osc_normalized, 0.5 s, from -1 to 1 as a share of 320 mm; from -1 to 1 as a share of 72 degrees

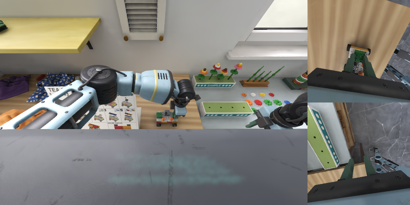R 261 -437 173, 0 1 -100, -100 -1 0, 30. L 386 -128 89, 0 0 -100, -100 0 0, 25. Base. Head 0 57. Camera 116 0 623, 55 0 -84, 0 -100 0

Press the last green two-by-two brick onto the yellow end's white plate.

[0.000, 0.000, 0.000, 0.000, 0.000, 0.000, 0.45, 0.000, 0.000, 0.012, 0.000, 0.000, 0.000, 0.83, 0.000, 0.000, 0.000, 0.000, 0.000]
